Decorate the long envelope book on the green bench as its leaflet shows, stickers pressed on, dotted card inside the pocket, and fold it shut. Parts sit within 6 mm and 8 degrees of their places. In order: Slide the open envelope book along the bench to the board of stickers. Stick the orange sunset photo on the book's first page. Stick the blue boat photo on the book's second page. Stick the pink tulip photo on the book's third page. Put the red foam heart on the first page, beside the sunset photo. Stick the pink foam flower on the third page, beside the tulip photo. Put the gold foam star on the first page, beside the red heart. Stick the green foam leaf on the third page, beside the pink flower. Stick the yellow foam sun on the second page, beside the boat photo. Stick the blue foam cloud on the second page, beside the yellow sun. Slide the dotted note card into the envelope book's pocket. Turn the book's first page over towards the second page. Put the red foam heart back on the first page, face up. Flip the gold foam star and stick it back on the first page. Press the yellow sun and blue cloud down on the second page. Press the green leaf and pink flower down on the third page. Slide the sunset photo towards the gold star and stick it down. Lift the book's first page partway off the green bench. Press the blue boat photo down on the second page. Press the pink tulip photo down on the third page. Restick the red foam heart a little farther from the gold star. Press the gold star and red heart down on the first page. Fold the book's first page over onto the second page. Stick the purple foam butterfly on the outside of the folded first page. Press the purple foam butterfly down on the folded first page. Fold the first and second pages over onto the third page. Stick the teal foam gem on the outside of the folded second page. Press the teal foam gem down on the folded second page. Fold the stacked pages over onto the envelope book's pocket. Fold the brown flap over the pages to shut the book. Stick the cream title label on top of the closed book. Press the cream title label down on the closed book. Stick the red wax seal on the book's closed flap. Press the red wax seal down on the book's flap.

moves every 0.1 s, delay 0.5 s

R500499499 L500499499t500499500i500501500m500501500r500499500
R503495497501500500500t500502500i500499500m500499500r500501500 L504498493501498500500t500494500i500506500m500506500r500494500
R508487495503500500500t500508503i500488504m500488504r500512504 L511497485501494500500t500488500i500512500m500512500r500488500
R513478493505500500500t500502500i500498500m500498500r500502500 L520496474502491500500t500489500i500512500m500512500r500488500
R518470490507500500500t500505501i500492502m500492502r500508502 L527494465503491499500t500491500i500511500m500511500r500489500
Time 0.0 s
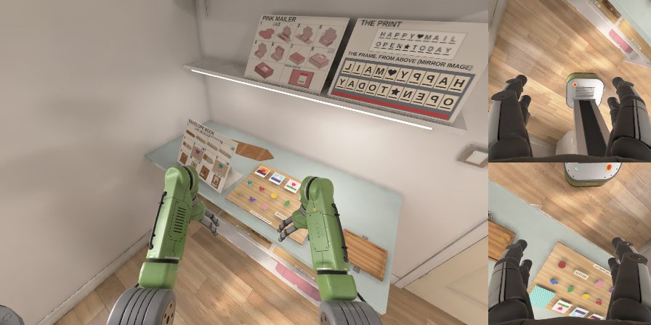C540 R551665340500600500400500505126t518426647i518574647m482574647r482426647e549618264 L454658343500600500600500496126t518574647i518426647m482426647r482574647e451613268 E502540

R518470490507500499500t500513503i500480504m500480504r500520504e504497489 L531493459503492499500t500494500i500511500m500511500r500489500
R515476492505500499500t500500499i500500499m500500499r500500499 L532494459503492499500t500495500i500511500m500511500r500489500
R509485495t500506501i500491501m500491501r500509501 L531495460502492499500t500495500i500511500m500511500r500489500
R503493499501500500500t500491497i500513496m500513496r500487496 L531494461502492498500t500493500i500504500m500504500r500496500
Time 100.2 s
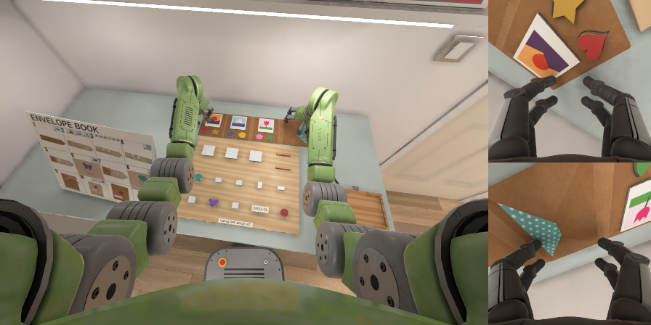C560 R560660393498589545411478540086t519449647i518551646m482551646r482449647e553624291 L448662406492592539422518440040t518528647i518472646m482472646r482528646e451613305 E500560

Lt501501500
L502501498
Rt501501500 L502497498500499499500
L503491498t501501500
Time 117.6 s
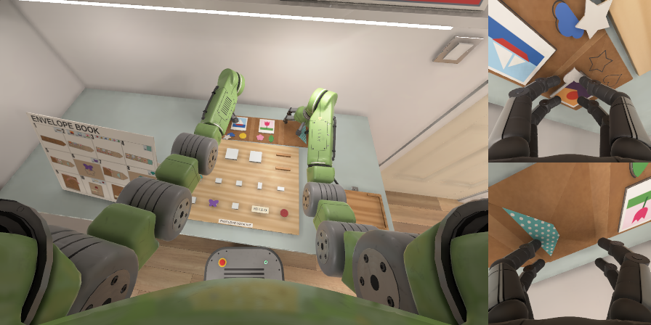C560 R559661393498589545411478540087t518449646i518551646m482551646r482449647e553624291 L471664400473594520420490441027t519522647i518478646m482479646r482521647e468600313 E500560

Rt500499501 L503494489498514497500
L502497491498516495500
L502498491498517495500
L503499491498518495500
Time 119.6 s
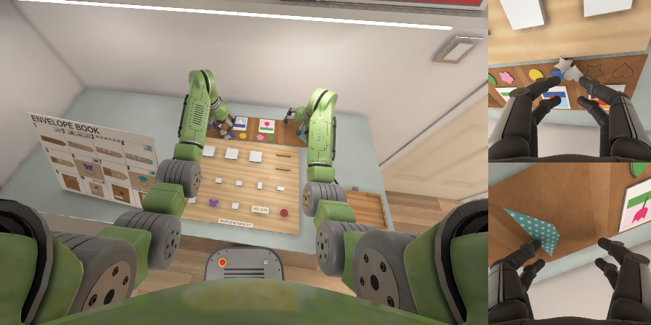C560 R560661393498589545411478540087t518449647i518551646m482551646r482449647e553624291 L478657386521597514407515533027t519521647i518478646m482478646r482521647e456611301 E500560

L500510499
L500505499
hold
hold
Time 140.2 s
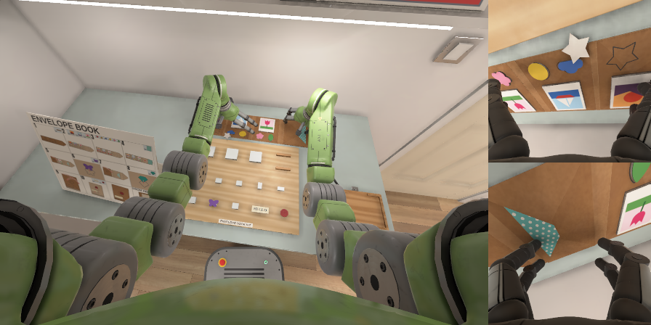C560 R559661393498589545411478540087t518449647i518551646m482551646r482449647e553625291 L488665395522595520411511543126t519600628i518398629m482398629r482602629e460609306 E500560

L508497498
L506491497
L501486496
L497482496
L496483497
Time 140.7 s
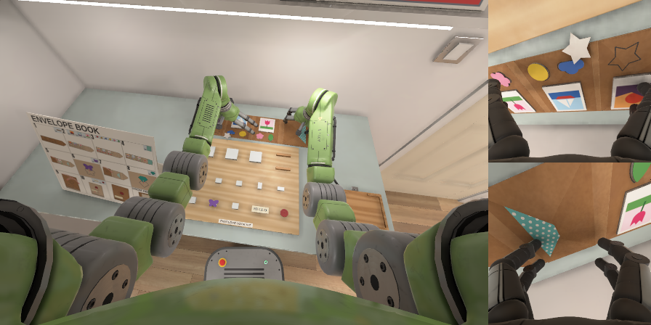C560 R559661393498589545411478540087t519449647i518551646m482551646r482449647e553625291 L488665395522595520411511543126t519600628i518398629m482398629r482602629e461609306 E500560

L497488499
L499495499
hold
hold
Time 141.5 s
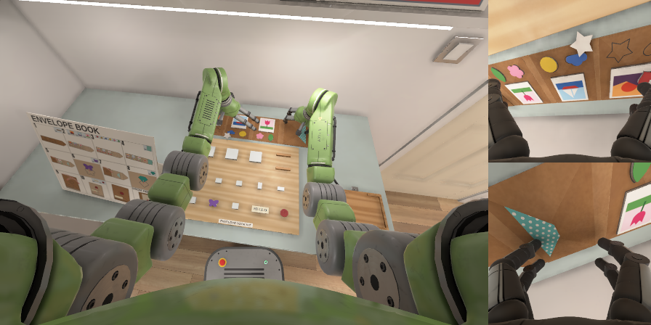C560 R559661393498589545411478540087t519449647i518551646m482551646r482449647e553625291 L489657394522595520411511543126t519600628i518398629m482398629r482602629e461608305 E500560

Lt500477515i500524514m500524514r500476514
Lm500517510r500482510
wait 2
Li500501501
L499499499t500498500i500504500m500504500r500497500
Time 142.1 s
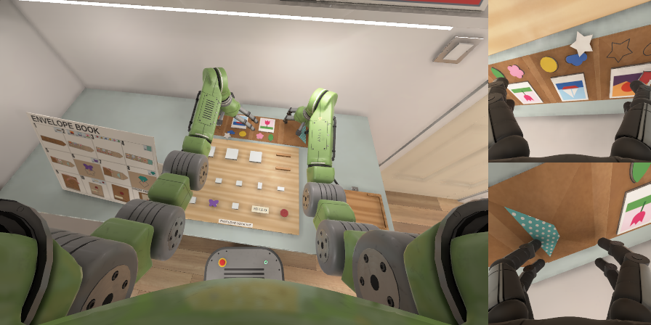C560 R559661393498589545411478540087t518449647i518551646m482551646r482449647e553625291 L489657394522595520411511543126t519586640i518413640m482413639r482588639e461608306 E500560

L496494501500499500500t500492500i500510500m500509500r500491500
L493488502500497501500t500488500i500512500m500512500r500488500
L492489503500495501500t500489500i500512500m500511500r500489500
L493495503501493501500t500492500i500512500m500511500r500489500
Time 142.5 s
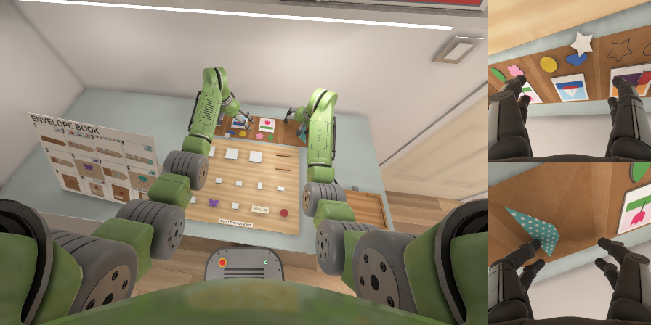C560 R559661393498589545411478540087t518449647i518551646m482551646r482449647e553625291 L489657394522595520411511543126t519574646i518425646m482425646r482574646e461608306 E500560

Rt501498500 L492498503501492501500t500494500i500512500m500511500r500489500
L492499503500493501500t500495500i500512500m500511500r500489500
L492499503500494501500t500495500i500512500m500511500r500489500
L493500503500494501500t500493500i500512500m500511500r500489500
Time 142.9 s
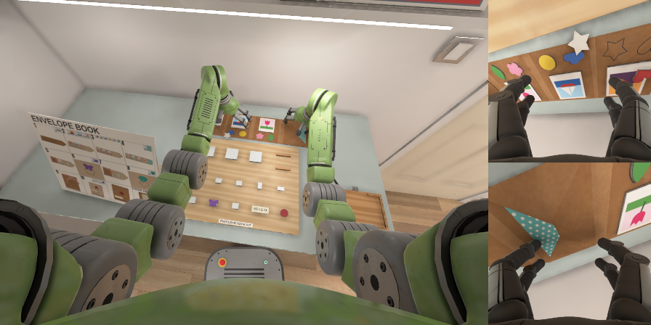C560 R559661393498589545411478540087t518449647i518551646m482551646r482449647e553625291 L487654395521596521409511541111t519564647i518437647m482436647r482564647e460607306 E500560

L492500503500494501500t500492500i500512500m500511500r500489500
L492499503501494501500t500491500i500512500m500511500r500488500
L492499503501494501500t500491500i500512500m500512500r500488500
L492500502500494501500t500491500i500506500m500512500r500488500
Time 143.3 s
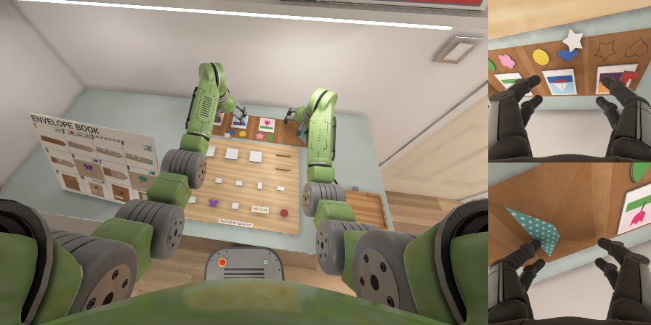C560 R559661393498589545411478540087t518449647i518551646m482551646r482449647e553625291 L484653396518596523406509532091t519556647i518449646m482448647r482552647e460607306 E500560

L492499503500494501500t500491500i500505500m500505500r500495500
L492499503501494501500t500488500i500504500m500505500r500495500
L492499503501494500500t500492500i500501500m500502500r500499500
L492500503500494500500t500497499i500507499m500509498r500491498
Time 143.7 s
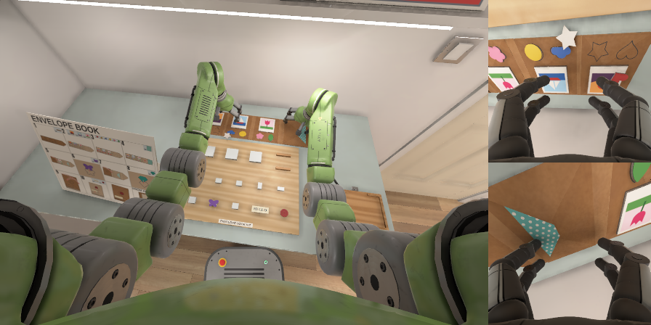C560 R559661393498589545411478540087t519449646i518551646m482551646r482449647e553625291 L480653398514596525403508524068t519547647i518463647m482461647r482539647e459607307 E500560

L492499503500494501500t500498500i500501500m500502500r500498500
L493499503500494501500i500502500m500502500r500498500
L493499503501494501500t500494499i500505499m500505499r500495499
L492499503501494501500t500497500i500499500m500498500r500502500
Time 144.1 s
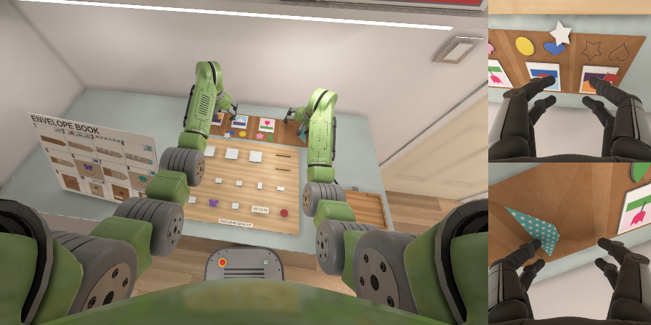C560 R559661393498589545411478540087t519449646i518551646m482551646r482449647e553625291 L477653400510596527401507515048t519535647i518471647m482470647r482530647e459607307 E500560

L492500503500494501500
L492499503500494501500
Rt500498500 L492499503501494501500
L492500503501494501500
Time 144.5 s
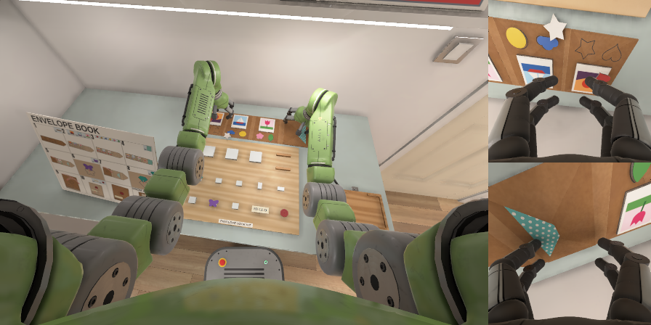C560 R560661393498589545411478540087t519449646i518551646m482551646r482449647e553625291 L474653401508596528400506506040t519530647i518474646m482475647r482525647e458606308 E500560

Rt500498501 L492500503500494501500
L492499503500494501500
L492499503501494501500
L492499503501494501500
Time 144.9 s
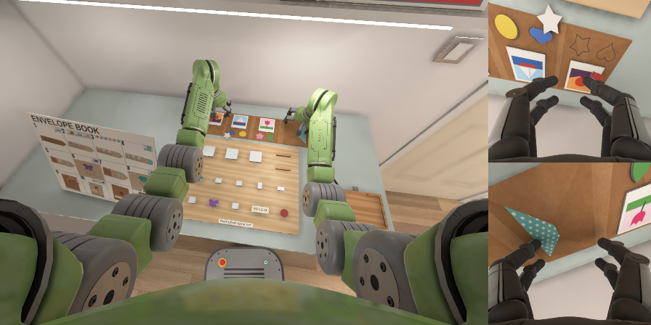C560 R559661393498589545411478540087t519449646i518551646m482551646r482449647e553625291 L470653403504596529400505497037t519527646i518474646m482474646r482526646e458605309 E500560

L492499503500494501500
L493499503500494501500
Rt500497499 L493500503500494501500
L493499504501495501500
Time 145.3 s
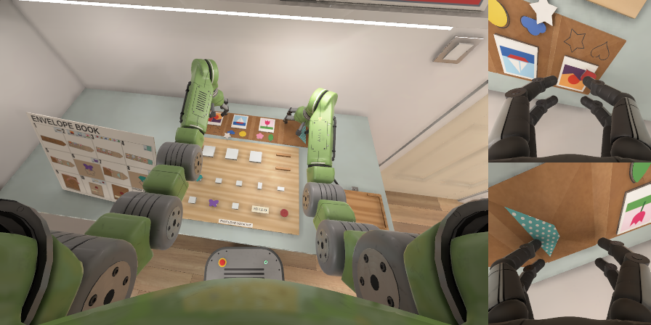C560 R559661393498589545411478540087t518449647i518551646m482551646r482449647e553625291 L467654405500596529401503488038t519527647i518473646m482473646r482527646e457604310 E500560

L492499503501495501500
L492499503500494501500
Rt501498500 L492500503500493501500
L493500503501493501500
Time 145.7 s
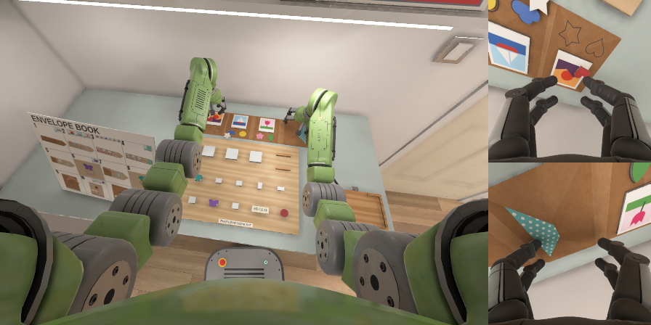C560 R560661393498589545411478540087t518449647i518551646m482551646r482449647e553625291 L463653406496596529402502480038t519527647i518473646m482473646r482527646e457603311 E500560

L493501502501492501500
R500503498 L493503502500492501500
L493511503500495500500
L493519502501498500500
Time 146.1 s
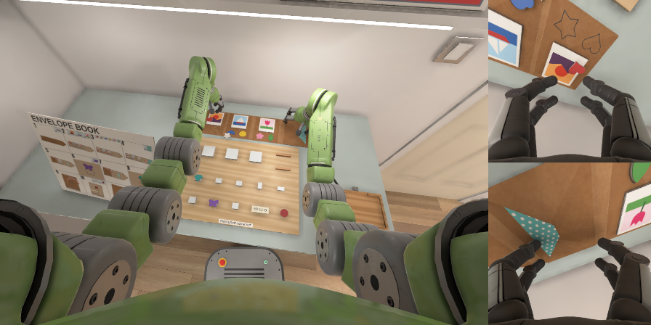C560 R559661393498589545411478540087t518449646i518551646m482551646r482449647e553625291 L460654408492595529404501472038t519527647i518473646m482473646r482527646e457601313 E500560

L496521500
L499516499
L500508499
hold
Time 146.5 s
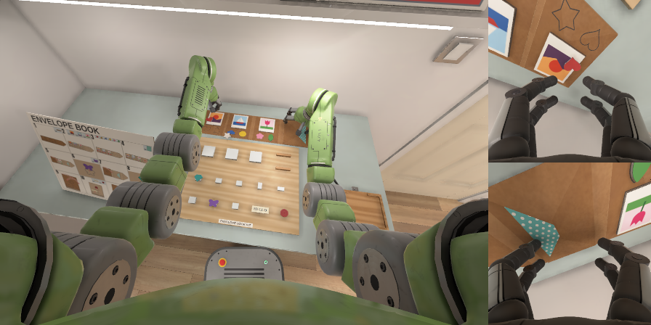C560 R559661393498589545411478540087t518449646i518551646m482551646r482449647e553625290 L456655410487595528408500460038t519527647i518473646m482473646r482527646e456599315 E500560

L500499499500500500500
Rt501498501
hold
Lt500497500i500502500m500503500r500498500
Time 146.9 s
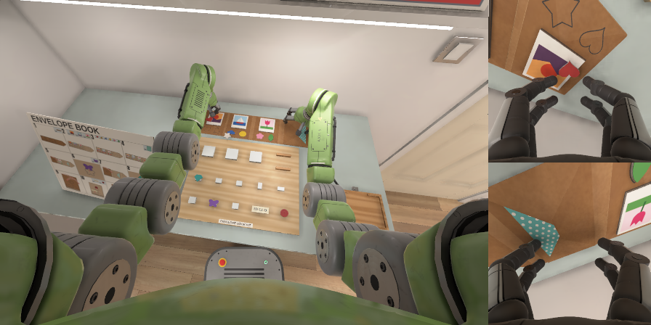C560 R560661393498589545411478540087t518449646i518551646m482551646r482449647e553625290 L455663411487595529409500459038t519527647i518473646m482473646r482527646e456600315 E500560

Rt500498500 L501500498t500495500i500504500m500505500r500495500
L502500497500501500500
L502500497t500495500i500504500m500505500r500495500
Lt500495500i500504500m500505500r500495500
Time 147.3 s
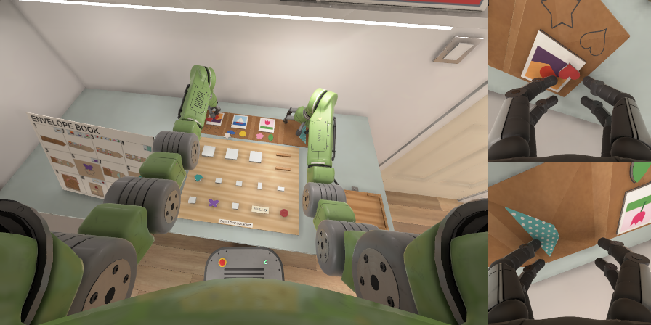C560 R559661393498589545411478540087t519449647i518551646m482551646r482449647e553625290 L455663411487595529409500459038t519527647i518473646m482473646r482527646e456600315 E500560

Lt500495500i500504500m500505500r500495500
Lt500495500i500504500m500505500r500495500
Lt500495500i500504500m500505500r500495500
Lt500495500i500504500m500505500r500495500
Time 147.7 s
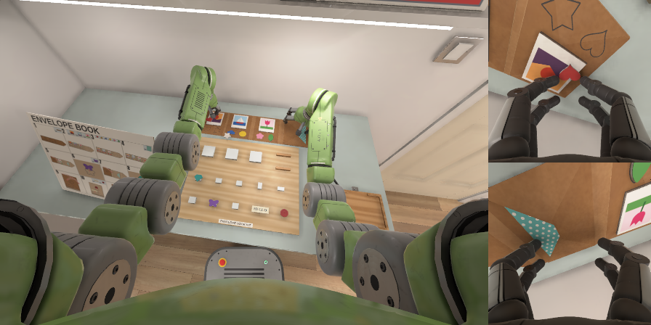C560 R559661393498589545411478540087t518449647i518551646m482551646r482449647e553625291 L455663410487595529408500460030t519523646i518477646m482477646r482523646e456600315 E500560

Lt500495500i500504500m500505500r500495500
Lt499500500i500499500m500505500r500495500
Rt501498500 Lt500497499i500504499m500503499r500497499
Lt500493497i500510497m500506497r500494497
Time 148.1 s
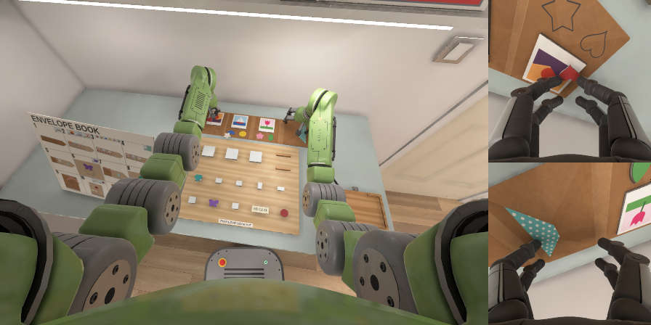C560 R559661393498589545411478540087t518449647i518551646m482551646r482449647e553625291 L455663410487595529408500460019t519516647i518481646m482483647r482517646e456600315 E500560

Lt500492497i500512496m500507496r500493496
hold
L500499499r500497499
hold
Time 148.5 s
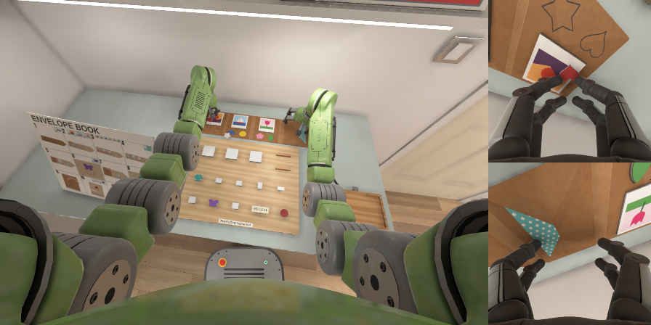C560 R559661393498589545411478540087t518449647i518551646m482551646r482449647e553625291 L455663410487595529408500460017t518515647i518481647m482488647r482512647e456600315 E500560

hold
L500498499
Rt501499500 L500497499
L500495499
L500488498
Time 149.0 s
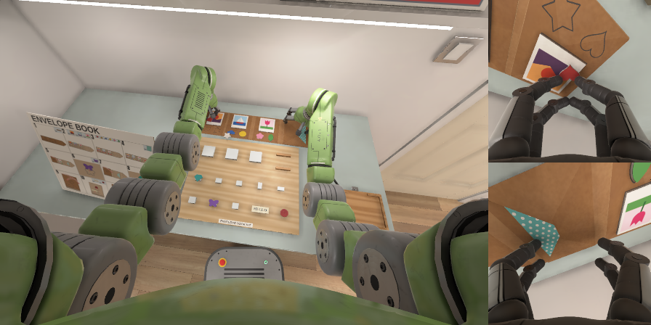C560 R559661393498589545411478540087t518449647i518551646m482551646r482449647e553625291 L455663410487595529408500460017t518515647i518481647m482493644r482507644e456600315 E500560

L500481497
L500478494500505500500
L500481489500510501500
L500489487500514501500
L500495487500517500500
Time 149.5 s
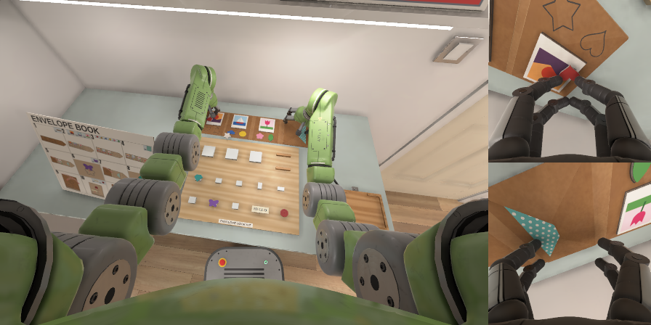C560 R559661393498589545411478540087t519449647i518551646m482551646r482449647e553625290 L455662410487595529408500460017t518515647i518481647m482493644r482507644e456600315 E500560

L499498487500519500500
Rt500498500 L499500487500519500500
L499501487500519500500
L500502488499518500500
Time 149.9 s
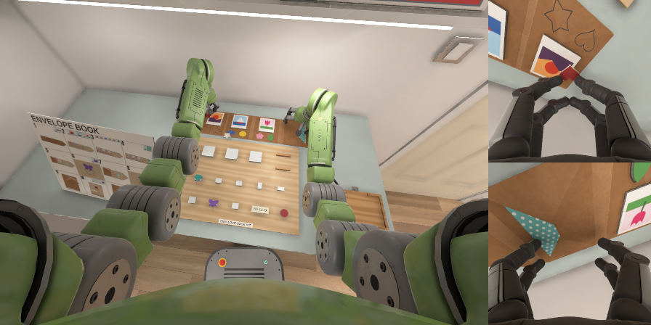C560 R559661393498589545411478540087t519449647i518551646m482551646r482449647e553625290 L455654408489595530406500467017t518514647i518481647m482493644r482507644e455603312 E500560

L500504489499515500500
L500507490500512500500
L500514492t500494497i500508497m500499500r500501500
L501519495t500496498i500506498m500497501r500503501
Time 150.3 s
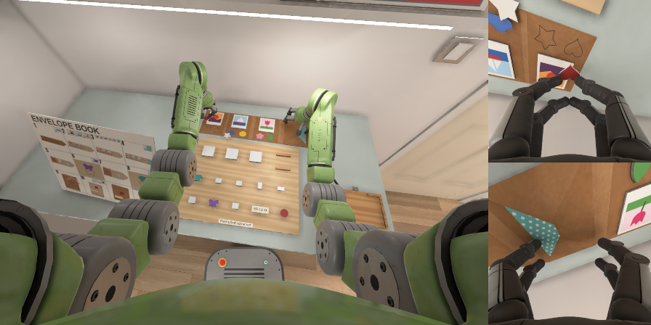C560 R560661393498589545411478540087t519449647i518551646m482551646r482449647e553625291 L455653403497595532400500492017t518514647i518481647m482493644r482507644e453608306 E500560

L501513498499500500500
L500504499
hold
hold
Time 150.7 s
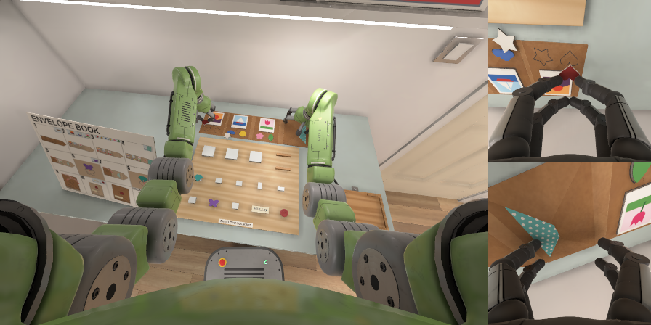C560 R559661393498589545411478540087t518449647i518551646m482551646r482449647e553625291 L456656398505595532401500517017t518514647i518481647m482493644r482507644e451613302 E500560

Rt501499500 L500504499501498500500
L500508499501497500500
L500509499500497500500
L500506500
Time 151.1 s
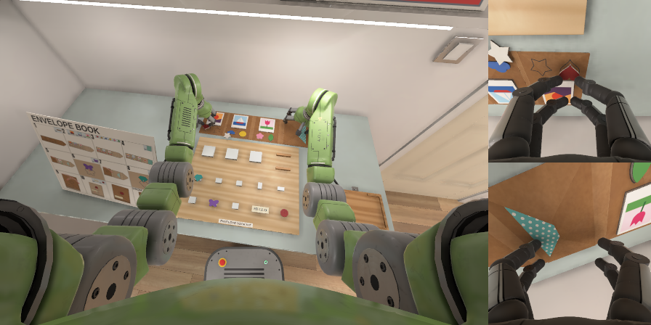C560 R559661393498589545411478540087t518449647i518551646m482551646r482449647e553625291 L456660397505595531401500517017t518514647i518481647m482491644r482509645e451614301 E500560

L500506500
L500506499
hold
L500506499t500495499i500507498m500501500r500499500
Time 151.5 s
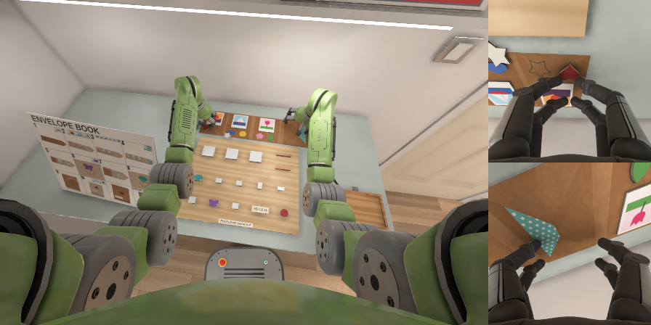C560 R560661393498589545411478540087t518449646i518551646m482551646r482449647e553625291 L456662397504595532401500515017t518514647i518481647m482491644r482509645e451615301 E500560

Lt500494498i500508497m500502499r500498499
Li500509497m500503499r500497499
Lt500492498i500511497m500504499r500496499
Lt500492497r500497499
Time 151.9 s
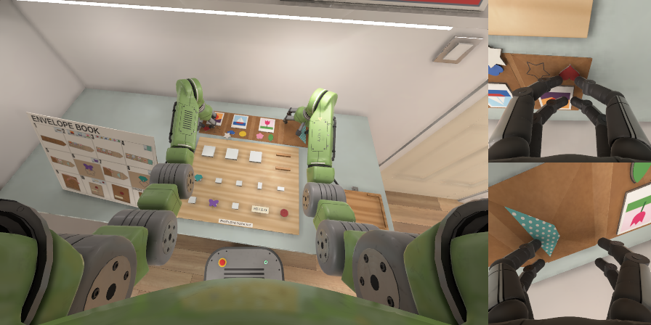C560 R559661393498589545411478540087t519449646i518551646m482551646r482449647e553625291 L455664398504595532401500513017t518515646i518481647m482491644r482509645e451615301 E500560

Lm500503499r500497499
hold
Rt500498500
L500500500
hold
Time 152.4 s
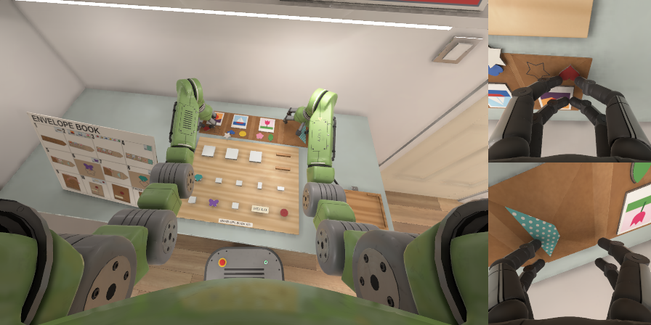C560 R559661394498589545411478540086t519449646i518551646m482551646r482449647e553625291 L455664398504595532401499513017t518514647i518481646m482493644r482507644e451615302 E500560

hold
hold
hold
L500499499
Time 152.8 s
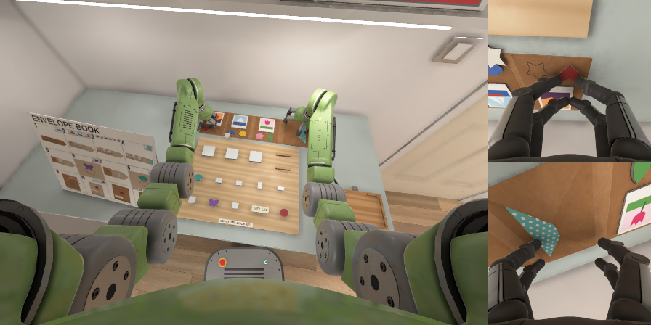C560 R559661394498589545411478540087t518449646i518551646m482551646r482449647e553625291 L455664398504595532401500513017t518514646i518481647m482493644r482507644e451615302 E500560

Rt501499501
hold
hold
Li500511496m500502499r500498499
Lt500501499i500503498m500493501r500506501
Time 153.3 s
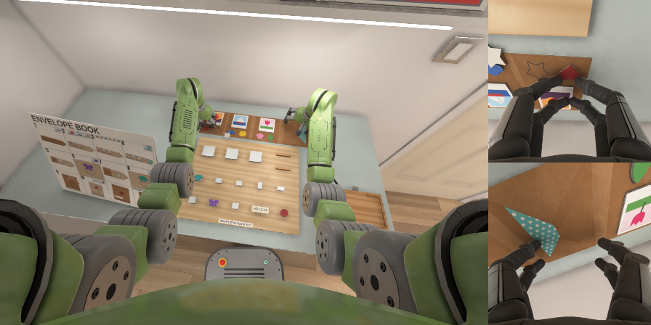C560 R559661393498589545411478540087t518449646i518551646m482551646r482449647e553625291 L456664398504595531401500513017t518514647i518481647m482493644r482507644e451614301 E500560

Lt500518501i500486500m500475503r500525503
Lt500530501i500472500m500462503r500538503
Lt500530500i500471500m500466501r500534501
hold
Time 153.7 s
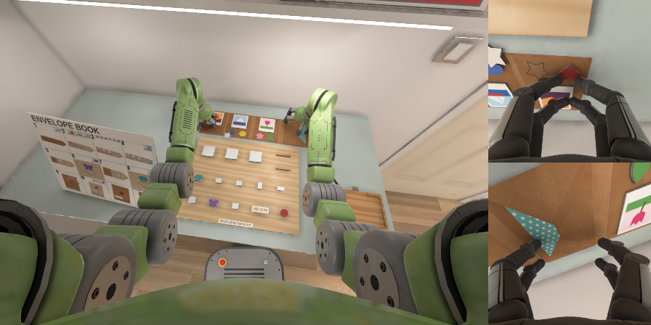C560 R560661393498589545411478540087t518449647i518551646m482551646r482449647e553625291 L456664398504595531401500513017t518514646i518481647m482493644r482507644e451615301 E500560

Rt500499499
Li500497500m500496500r500504500
hold
L500501499r500501500
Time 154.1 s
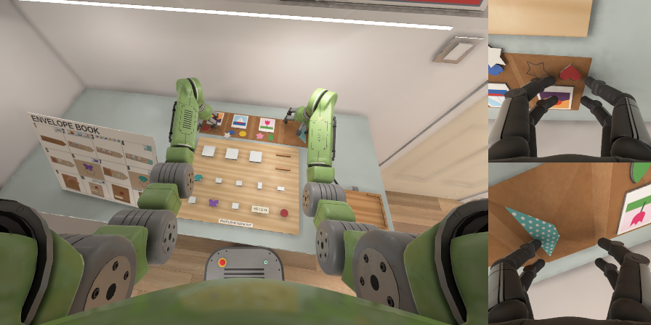C560 R560661393498589545411478540087t519449647i518551646m482551646r482449647e553625291 L456664398504595531401500513055t518536648i518465647m482467647r482533648e451615301 E500560

L500503498
Rt501499501
L500501498
L500499498
L501496498
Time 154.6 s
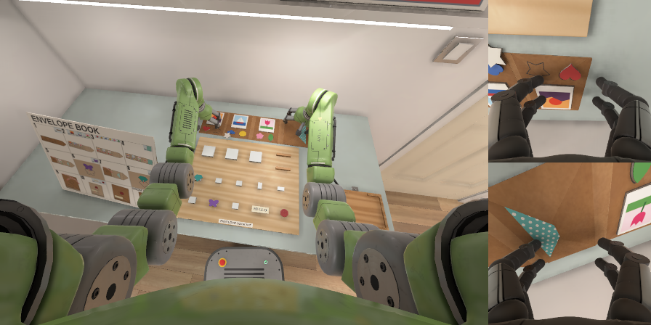C560 R559661393498589545411478540087t518449646i518551646m482551646r482449647e553625291 L456664398504595531401500513080t518548646i518452646m482452646r482548647e451615301 E500560

L502488498
L506481497500501500500
L520483491499503498500
L536490484497506497500
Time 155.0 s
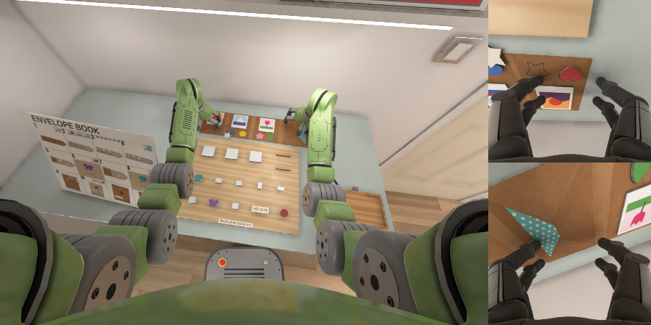C560 R559661393498589545411478540087t518449646i518551646m482551646r482449647e553625291 L456664398504595532401500513080t518548646i518452646m482452647r482548647e451615301 E500560

L545495480496507496500
L547497480496507496500
L546499479496507496500
L544498481496507496500
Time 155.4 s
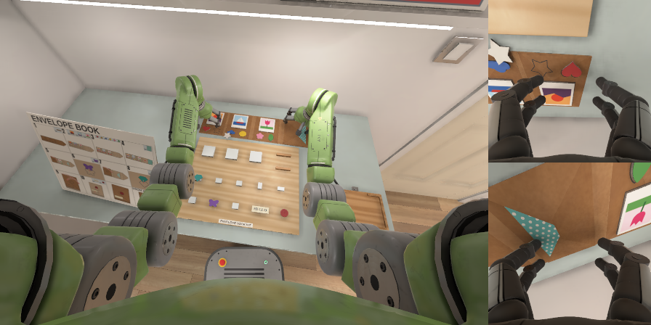C560 R560661393498589545411478540087t519449647i518551646m482551646r482449647e553625291 L458659396505595531401500514080t518548646i518452647m482452647r482548647e452614300 E500560

L534501485497505496500
L522506490498503497500
L511510494
L503512498
